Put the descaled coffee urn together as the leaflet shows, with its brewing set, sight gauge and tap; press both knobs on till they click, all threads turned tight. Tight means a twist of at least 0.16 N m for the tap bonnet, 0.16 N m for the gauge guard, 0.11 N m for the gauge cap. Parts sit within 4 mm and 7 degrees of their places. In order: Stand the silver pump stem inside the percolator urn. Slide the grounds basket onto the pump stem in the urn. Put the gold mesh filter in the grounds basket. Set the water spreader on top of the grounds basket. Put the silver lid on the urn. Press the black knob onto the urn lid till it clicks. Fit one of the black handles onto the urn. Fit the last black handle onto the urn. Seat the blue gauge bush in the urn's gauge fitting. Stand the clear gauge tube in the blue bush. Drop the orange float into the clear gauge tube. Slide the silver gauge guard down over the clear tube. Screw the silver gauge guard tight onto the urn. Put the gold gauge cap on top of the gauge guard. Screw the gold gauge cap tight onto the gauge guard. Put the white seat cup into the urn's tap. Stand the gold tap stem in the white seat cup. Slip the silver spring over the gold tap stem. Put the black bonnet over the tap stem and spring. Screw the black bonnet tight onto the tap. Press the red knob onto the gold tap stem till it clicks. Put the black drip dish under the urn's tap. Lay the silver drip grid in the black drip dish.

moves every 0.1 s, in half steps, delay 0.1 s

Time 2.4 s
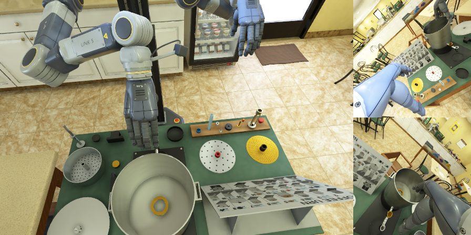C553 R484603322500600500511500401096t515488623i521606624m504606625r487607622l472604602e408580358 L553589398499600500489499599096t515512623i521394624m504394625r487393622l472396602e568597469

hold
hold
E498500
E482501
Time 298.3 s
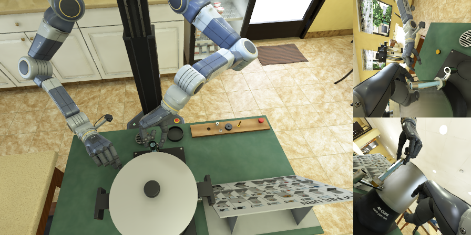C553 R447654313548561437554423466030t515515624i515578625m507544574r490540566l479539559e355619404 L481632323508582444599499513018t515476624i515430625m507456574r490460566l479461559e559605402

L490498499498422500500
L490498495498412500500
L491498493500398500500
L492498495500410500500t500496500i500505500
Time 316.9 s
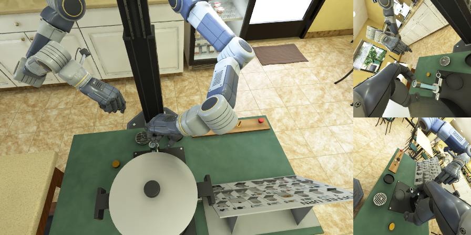C553 R442630355499599488600500491029t515517624i515577625m507544575r490540566l479539559e358616394 L488625322471594481584515448035t515479624i524429626m507428625r490460566l479461560e549593385

R478596465478450498500 L534496500512458519500
R476596465478450496500 L534500502510458521500e529536551
R474596465481448494500 L534504502506460521500e526540557
R474596465481448492500 L532508501504460523500e518548560
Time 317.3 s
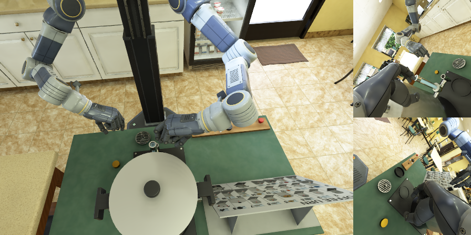C553 R438651347508596474596499528029t515517624i515577625m507544575r490540566l479539559e358620402 L496624322463591479592532478035t515479624i524429626m507428625r490460566l479461560e556600396

R476594465481452490500 L530512501504458523500e509554565
R478588465483454490500 L530516503502458522500e501556568
R479578470485458490500 L528522505497458524500e490560571
R481568474487464491500 L528524505495458524500
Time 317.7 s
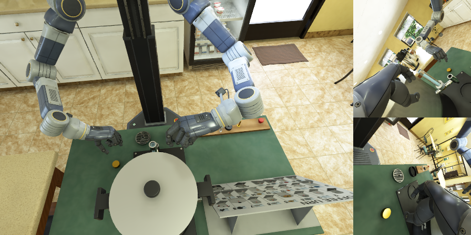C553 R433674338528591468577499564029t515517624i515577625m507544575r490540566l479539559e362622398 L503627321456583466586550511035t515479624i524429626m507428625r490460566l479461560e558615414

R484556480491474493500 L526524505494458521500
R490544485494480495500 L526526505492458521500
R493532491496486498500 L524530505490458521500
R494522495496494498500 L524534503490460519500
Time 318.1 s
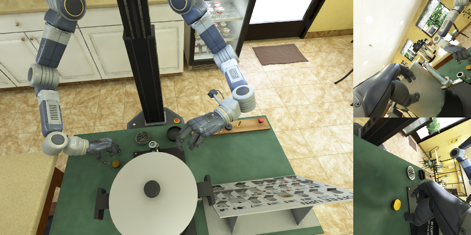C553 R431686333538587470563499578029t515517624i515577625m507544575r490540566l479539559e367622393 L509633321457573448569564534035t515479624i524429626m507428625r490460566l479461560e548630431

R498512500 L520542504490464515500
R500506502 L518550504489468513500e425540544
L514554503491474511500e432528531
L510554503493480507500e446518518
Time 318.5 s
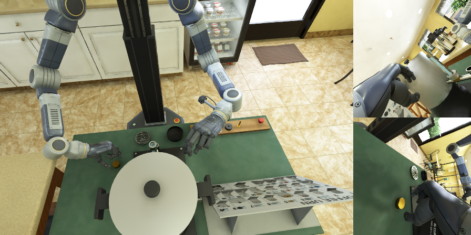C553 R430688333540586469562500578029t515517624i515577625m507544575r490540566l479539559e368622392 L514643321465564432550575544035t515479624i524429626m507428625r490460566l479461560e531639440

R500500502 L506548503496488504500
L504538502498494502500
L502524502
L500514502
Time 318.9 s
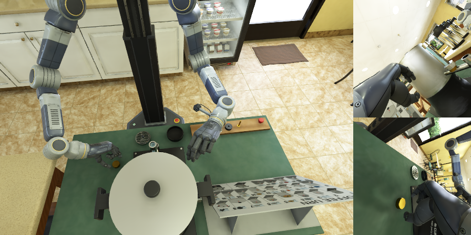C553 R430689333539587469562500578029t515517624i515577625m507544575r490540566l479539559e368622392 L515651321468561427544577546035t515479624i524429626m507428625r490460566l479461560e526640442

R500498502500498500500 L500506502
hold
hold
hold
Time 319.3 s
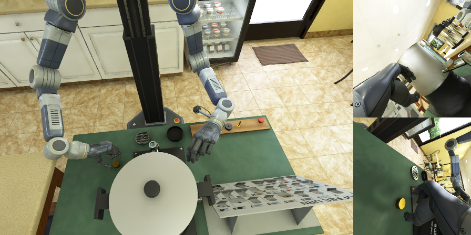C553 R430688333540587470561500579029t515517624i515577625m507544575r490540566l479539559e368622392 L515653321468561427544577546035t515479624i524429626m507428625r490460566l479461560e525640442

hold
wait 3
R500510502
R498520502
R500524502500502500500
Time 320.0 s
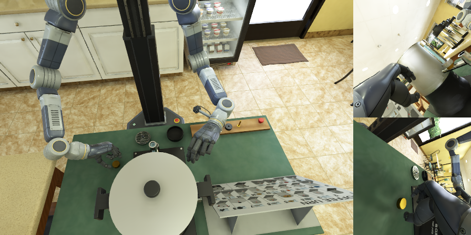C553 R430691333540587470561500579029t515517624i515577625m507544575r490540566l479539559e369622392 L515653321468561427544577546035t515479624i524429626m507428625r490460566l479461560e525640442

R500526502
R500522502
R500516502
R500510502
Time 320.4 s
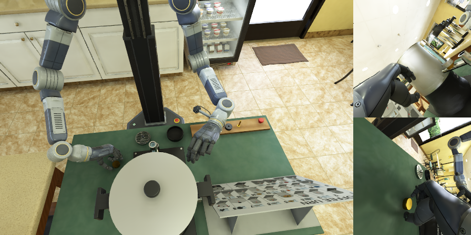C553 R430696333539587469562499578029t515517624i515577625m507544575r490540566l479539559e371623392 L515653321468561427544577546035t515479624i524429626m507428625r490460566l479461560e525640442

hold
hold
Rt500505500i499496500
hold
Rt500505500i500495500
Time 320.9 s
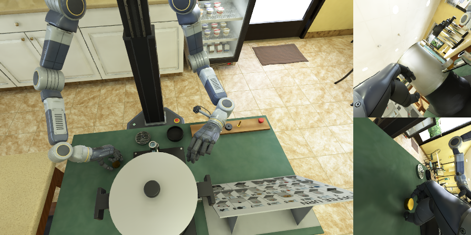C553 R430696333539587469562500578024t515520624i515574625m507544575r490540566l479539559e371623391 L515653321468561427544577546035t515479624i524429626m507428625r490460566l479461560e525640442

Rt500504500i500495500
Rt500504500i500495500
Rt500504500i500495500
Rt500504500i500495500
Rt501503499i501497499m500500499r500500499
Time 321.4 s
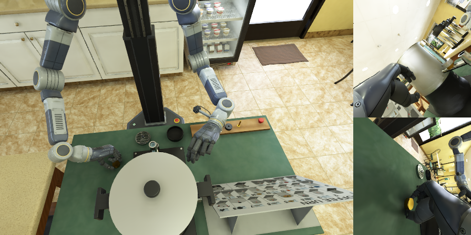C553 R430696333539587469562500578018t514524625i515569626m507544575r490540566l479539559e371623391 L515653321468561427544577546035t515479624i524429626m507428625r490460566l479461560e525640442

Rt501507498i501493498m500500497r500500497l500501499
Rt501510498i501491498l501500497
Rt501510498i501491498m500500497r500500497l501501497
Rt501510498i501491498m500500497r500500497
Rt501510498i501490498m500500497r500500497l501500498
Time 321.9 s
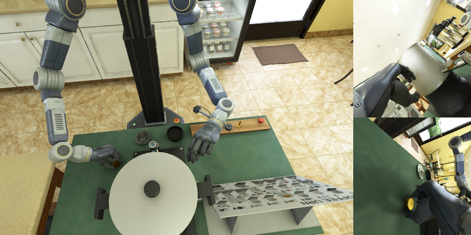C553 R430696333539587469562500578016t515525624i515568625m507544570r490540562l479540556e371623391 L515653321468561427544577546035t515479624i524429626m507428625r490460566l479461560e525640442

Rm500500497r500500497l500500498
Rt501506499i501494499m500500497r500500497l500500498
R500498502t501505499i501496499m500500497r500501498l500501498
R500492502
R500486502t500505499r500502500l500501500
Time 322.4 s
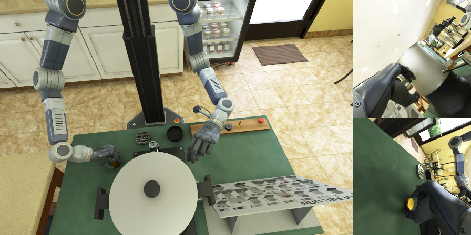C553 R430696333539587469562499578017t515524624i515569625m507544566r490541559l479540553e371623392 L515653321468561427544577546035t515479624i524429626m507428625r490460566l479461560e525640442

R502476502i500495499e486492499
R506464501500502500500
R510448499500506500500
R516434500500508500500
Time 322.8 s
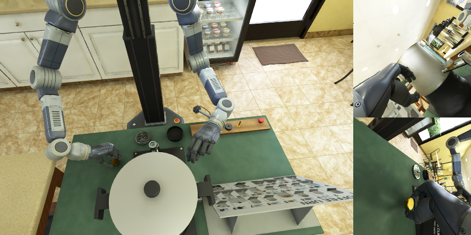C553 R431690333539587469563499577017t515524624i515569625m507544566r490542559l479541553e369622392 L515653321468561427544577546035t515479624i524429626m507428625r490460566l479461560e525641442

R522422498500510500500m500500501
R530412497500514500500e482486498
R537408496500516500500e485482494
R543404494500518500500e489482489
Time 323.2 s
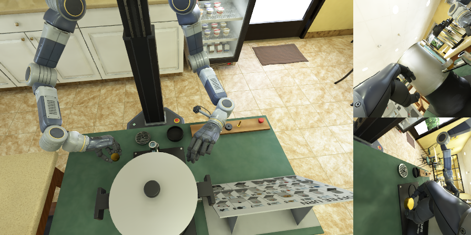C553 R437670331535587465571500570017t515524624i515569625m507544566r490542559l479541553e364620393 L515653321468561427544577546035t515479624i524429626m507428625r490460566l479461560e525640442

R545402495500520500500e494482483
R547402495498522500500e496478477
R549404493500522498500e501474470
R553406492500522498500e506470460
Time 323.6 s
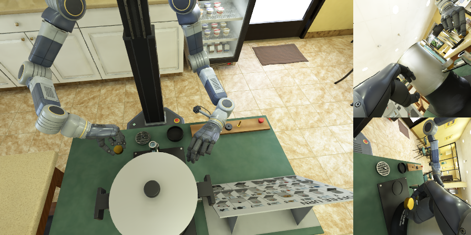C553 R447649329529587459582500558017t515525624i515569625m507544566r490542559l479541553e363615388 L515653321468561427544577546035t515479624i524429626m507428625r490460566l479461560e525640442

R561412492500522500500e515466453
R567420491500522500500e524464448
R574430488498522498500e534462445
R578440488498522498500
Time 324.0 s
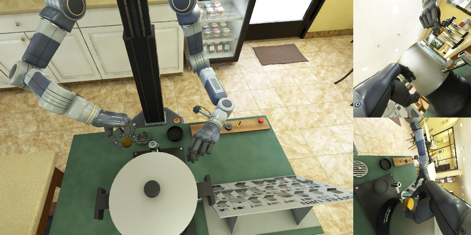C553 R462631326521587455590500543017t515525624i515569625m507544566r490542559l479541553e368606376 L515653321468561427544577546035t515479624i524429626m507428625r490460566l479461560e525641442

R575452490500520500500t499506499i501493499
R567466491500516500500t499507499i501492499m500500499r500500499l500500499
R555480492498512498500t500509498i501490498m500501498r499501498
R541490494498510498500t501508499i501492498m500500497l500501498
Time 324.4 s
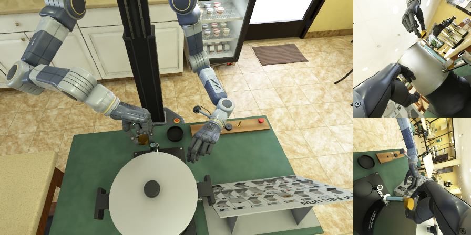C553 R475624324516587453594500533017t514524624i515568625m507544566r490542559l478541553e376601369 L515653321468561427544577546035t515479624i524429626m507428625r490460566l479461560e525641442

R526496497500506500500t501505499i501495499m500500499l500500499
R514502499500504500500m500500501r500499501l501500501
R504504500
R500506504m500500502
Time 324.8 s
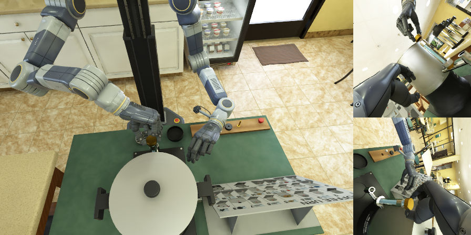C553 R481624323514587453596500528017t514524624i515568625m507545565r490542558l479541553e382600366 L515653321468561427544577546035t515479624i524429626m507428625r490460566l479461560e525641442

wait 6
R498498502
hold
hold
hold
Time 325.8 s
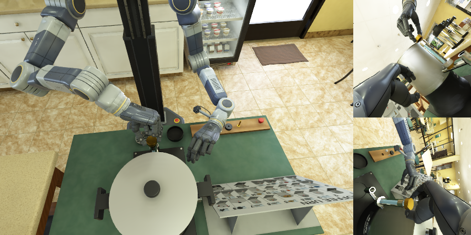C553 R480624323514587452596500528017t514524624i515568625m507544566r490542559l479541553e381600366 L515653321468561427544577546035t515479624i524429626m507428625r490460566l479461560e525641442

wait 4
R500506502
R502512500
R502514500
R500514502
R498512502e498500502
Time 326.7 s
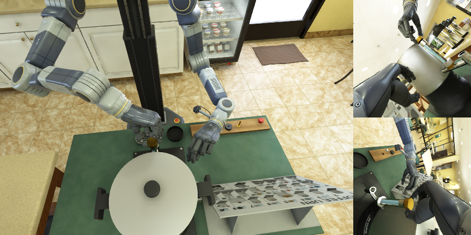C553 R481626323514587452596500529017t514524624i515568625m507544566r490542559l479541553e382601367 L515653321468561427544577546035t515479624i524429626m507428625r490460566l479461560e525641442

R498508502
hold
Rt502505500r500500501l500499501
Rt503506499i501493498r501500500
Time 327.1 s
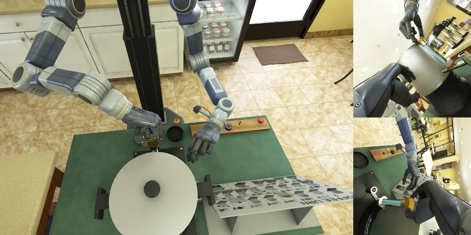C553 R481628323514587452596500528017t514525624i515568625m507544566r490542559l479541553e381601367 L515653321468561427544577546035t515479624i524429626m507428625r490460566l479461560e525640442

Rt503508499i501492498m500500499r500500499l500500499
R498500502500506500500t503509498i501490498m500500498r500501498
R500502504500534500500t503510498i501489498m500500497l500501498
R503500506500562500500t502511497i501489497r500501498
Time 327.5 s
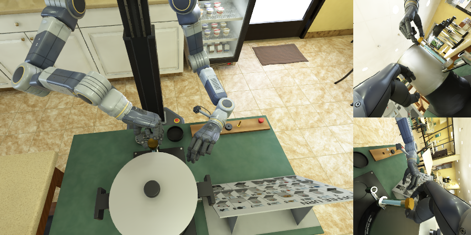C553 R481628323511587452597501523016t515525624i515568625m507544565r490542558l478541552e382602367 L515654321468561427544577546035t515479624i524429626m507428625r490460566l479461560e525640442

R507496509498578500500l500501499
R509496507498588500500m500501499
R512496503498596498500
R510494501498600498500
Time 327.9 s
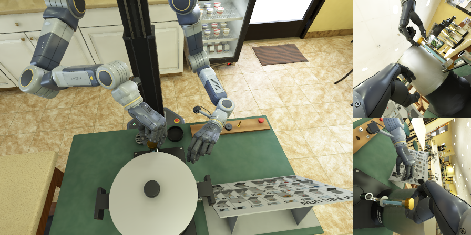C553 R481629323482587454593500464017t515525624i515567625m507545563r490543556l478542551e394604365 L515654321468561427544577546035t515479624i524429626m507428625r490460566l479461560e525641442

R508494503498580500500t501506499i501495499
R508494505498542500500t500501500i500499500
Rt500499500i500502500m500499500
Rt501498500i500503500
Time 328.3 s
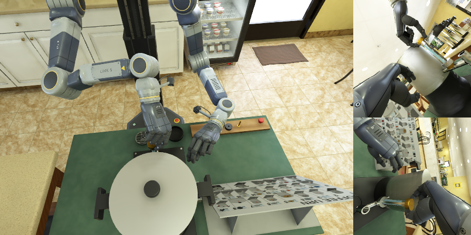C553 R481629323463587466567500426018t515523624i515568625m507545563r490543556l478542551e406603365 L516654321468561427544577546035t515479624i524429626m507428625r490460566l479461560e525641442

Rt501498500i500503500
hold
Ri500502500m500499504r500498502l500499501
Ri500502500m500499507r500499504l501498505
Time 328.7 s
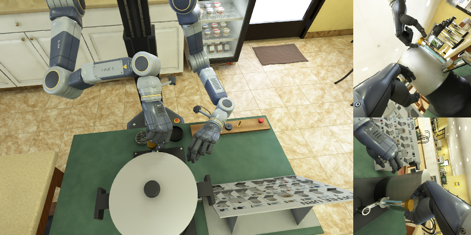C553 R482628323463587466567499426022t516521624i515571625m507544563r490543556l478542551e407603365 L515653321468561427544577546035t515479624i524429626m507428625r490460566l479461560e525640442

R496498502500478502500t499499500m499499508r500499503l500499503e472498497
R491500505500432502500m499500506r500499506l501498503
R487500507500404500500m500500504r500499505l501498503e390508512
R485498506500402498500e398498513
